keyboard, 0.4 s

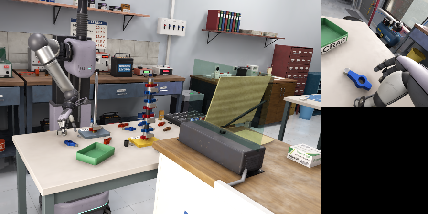R -394 528 1344, 34 93 -16, -42 0 -91, 44, tips 13 1 104, 12 78 105, 6 36 62, -8 34 55. Base. Camera 586, 3 26 97, 100 -10 0

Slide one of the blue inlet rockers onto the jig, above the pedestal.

> x1
